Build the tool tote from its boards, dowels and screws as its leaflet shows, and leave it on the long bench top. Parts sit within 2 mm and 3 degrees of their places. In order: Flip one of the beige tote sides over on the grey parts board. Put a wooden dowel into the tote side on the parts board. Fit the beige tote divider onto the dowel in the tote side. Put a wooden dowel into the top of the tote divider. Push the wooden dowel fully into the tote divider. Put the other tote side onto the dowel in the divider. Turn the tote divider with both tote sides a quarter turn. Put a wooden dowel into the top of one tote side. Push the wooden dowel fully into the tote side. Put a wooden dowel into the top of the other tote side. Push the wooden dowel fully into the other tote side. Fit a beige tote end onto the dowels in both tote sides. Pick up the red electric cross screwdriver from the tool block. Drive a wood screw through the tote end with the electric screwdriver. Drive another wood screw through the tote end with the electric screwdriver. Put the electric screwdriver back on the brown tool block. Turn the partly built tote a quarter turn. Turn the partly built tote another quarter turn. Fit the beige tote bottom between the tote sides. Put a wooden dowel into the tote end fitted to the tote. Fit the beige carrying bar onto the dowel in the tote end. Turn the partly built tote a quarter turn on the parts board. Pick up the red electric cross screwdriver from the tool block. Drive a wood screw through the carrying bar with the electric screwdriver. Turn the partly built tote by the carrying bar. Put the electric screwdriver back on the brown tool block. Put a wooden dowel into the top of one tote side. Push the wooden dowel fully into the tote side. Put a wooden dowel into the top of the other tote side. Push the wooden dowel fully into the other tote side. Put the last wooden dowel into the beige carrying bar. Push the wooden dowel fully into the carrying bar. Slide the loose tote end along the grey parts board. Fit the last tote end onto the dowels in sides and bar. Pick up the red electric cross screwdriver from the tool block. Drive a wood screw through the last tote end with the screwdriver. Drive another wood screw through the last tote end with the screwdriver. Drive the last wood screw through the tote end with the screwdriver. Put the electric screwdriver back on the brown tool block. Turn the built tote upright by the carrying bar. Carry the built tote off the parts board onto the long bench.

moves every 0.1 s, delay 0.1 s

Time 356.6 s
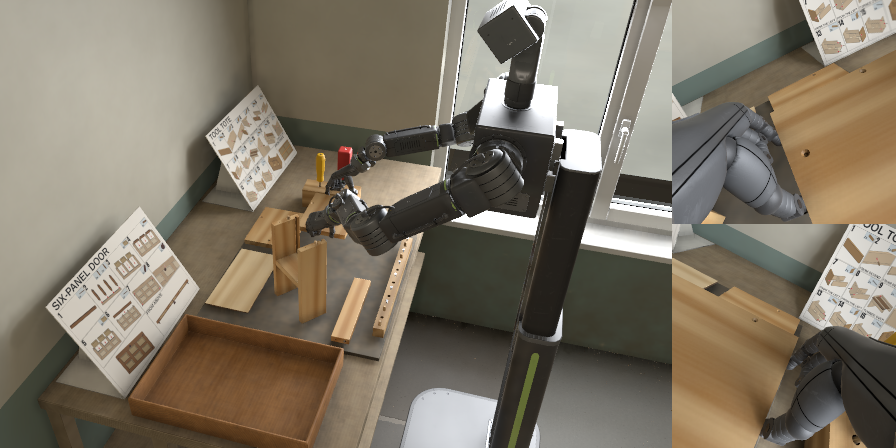C535 R506795703490595469405500530037t508507604i510576604m505537561r491534554l482533549e606735705 L492795657508594532597500474037t507494604i510424605m505464561r492467554l482467549e525729566

R500436491 L505435505e482474492
R500437491 L505435505e483473494
R499437491 L505436504e484472496
R499441488498498501500 L503440501502504499500e485473495
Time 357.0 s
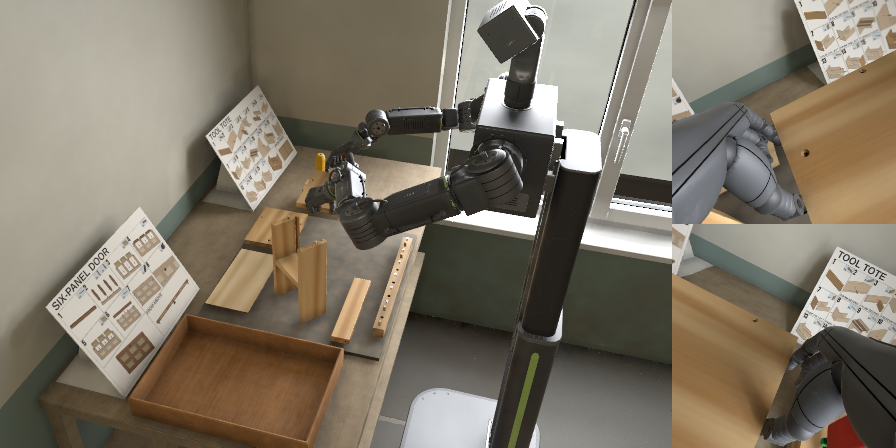C535 R506774703490595469405500530037t508507604i510576604m505537561r491534554l482533549e608728712 L492774657508594532597500474037t507493604i510424605m505464561r492467554l482467549e518721561

R498445484498499501500 L501444497502505499500
R497454475498501500500 L496453490501507499500
R495463467499503500500 L492462483501509500500
R493475456499506500500 L486474473501511500500
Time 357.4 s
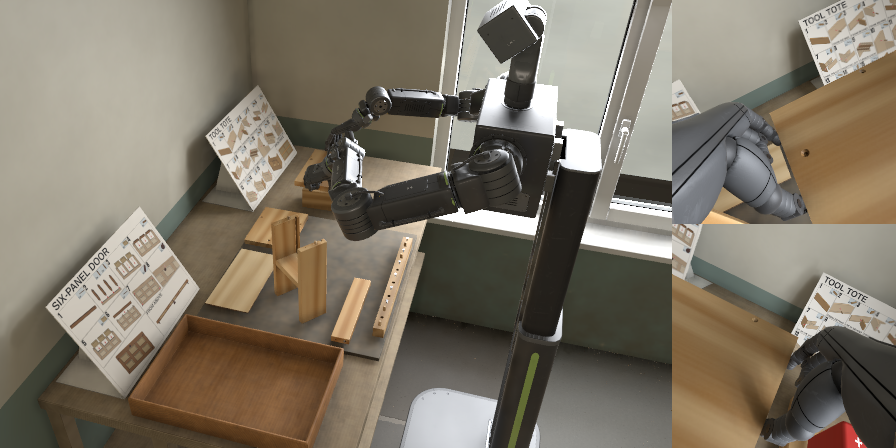C535 R506755701489594469405500532037t507507604i510576604m505537561r491534554l482533549e607722715 L491755655509594532596500473037t507493604i510424605m505464561r492467554l482467549e513712557

R491484448499507501500 L481483466502513500500
R489491440498509501500 L478491460502514499500e497487459
R488495436498510501500e467513482 L476494457502515499500e499486458
R488497434498510501500e462504485 L475496457501516500500
